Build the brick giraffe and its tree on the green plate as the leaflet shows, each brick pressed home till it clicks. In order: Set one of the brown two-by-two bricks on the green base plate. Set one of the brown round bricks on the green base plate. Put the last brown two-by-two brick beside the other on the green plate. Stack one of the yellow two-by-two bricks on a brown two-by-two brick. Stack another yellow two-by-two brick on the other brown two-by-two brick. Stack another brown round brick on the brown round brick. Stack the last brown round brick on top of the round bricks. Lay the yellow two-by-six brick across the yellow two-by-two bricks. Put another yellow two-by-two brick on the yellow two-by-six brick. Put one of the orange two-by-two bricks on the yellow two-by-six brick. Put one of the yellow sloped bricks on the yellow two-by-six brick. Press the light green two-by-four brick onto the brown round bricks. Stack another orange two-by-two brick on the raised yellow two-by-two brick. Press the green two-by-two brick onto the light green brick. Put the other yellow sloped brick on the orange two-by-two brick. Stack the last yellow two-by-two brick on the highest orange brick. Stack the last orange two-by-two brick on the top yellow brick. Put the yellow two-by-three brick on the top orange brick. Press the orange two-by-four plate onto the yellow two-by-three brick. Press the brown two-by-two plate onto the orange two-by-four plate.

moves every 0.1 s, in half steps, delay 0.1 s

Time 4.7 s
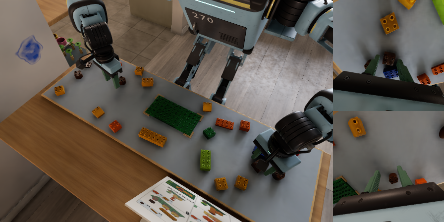C555 R447653389500600500426500567048e419584460 L574660308500600500456500590049e643592341

R526520535501480498500 L500506500498500499460
R514528520500484500500 L500502500500500500460
R505526510500490500500
R500522503
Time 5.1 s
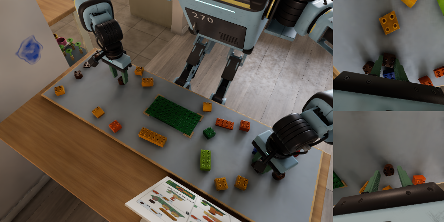C555 R453658397500600500417500556048e417587464 L574662308500600500456500590030e642593341

hold
R501504498
R501500498500500500460
R500500500500500500460
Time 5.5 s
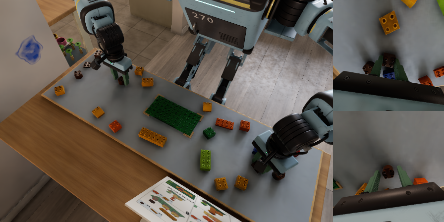C555 R453660398500600500416500554048e417588464 L574662308500600500456500590030e643593341

R500500500500500500460
R500500500500500500468
hold
hold
L500498500
